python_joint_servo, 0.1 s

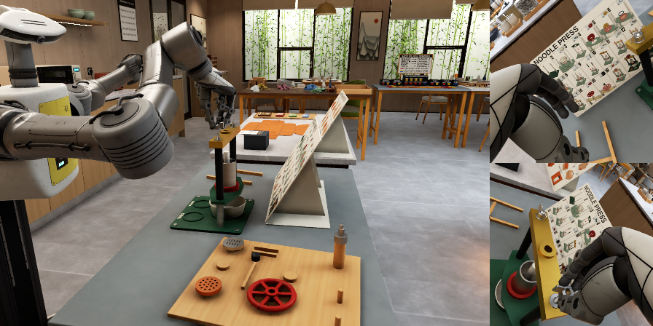R joints 78 56 -41 129 80 -86 53, 557 -80 314, -1 3 -100, 81 58 1, 9, tips 16 36 134, 26 61 135, 7 62 135, -11 47 60. L joints 76 89 -46 106 -83 75 -160, 553 303 332, 0 0 -100, -94 34 0, 49, tips 13 -18 134, 25 -83 136, 7 -84 135, -11 -43 71. Torso joints 595. Base. Camera 508 -1041 492, 12 95 -29, 99 -13 -1
right.servo_j([1.357, 0.979, -0.723, 2.245, 1.389, -1.508, 0.917])
right.gripper.move(0.009)
right.move_thumb(0.016, 0.036, 0.134)
right.move_index(0.026, 0.061, 0.135)
right.move_middle(0.007, 0.062, 0.135)
right.move_ring(-0.011, 0.047, 0.060)
left.servo_j([1.320, 1.554, -0.810, 1.846, -1.456, 1.300, -2.801])
left.gripper.move(0.049)
left.move_thumb(0.013, -0.018, 0.134)
left.move_index(0.025, -0.083, 0.136)
left.move_middle(0.007, -0.084, 0.135)
left.move_ring(-0.011, -0.043, 0.071)
torso.move(0.595)
base.move(0.000, 0.000, 0.000)

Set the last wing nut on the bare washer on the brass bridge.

right.servo_j([1.348, 0.978, -0.727, 2.247, 1.384, -1.504, 0.916])
right.gripper.move(0.000)
right.move_thumb(0.015, 0.046, 0.131)
right.move_index(0.025, 0.056, 0.133)
right.move_middle(0.007, 0.058, 0.133)
right.move_ring(-0.011, 0.046, 0.060)
left.gripper.move(0.048)
left.move_middle(0.007, -0.084, 0.136)
left.move_ring(-0.011, -0.044, 0.070)
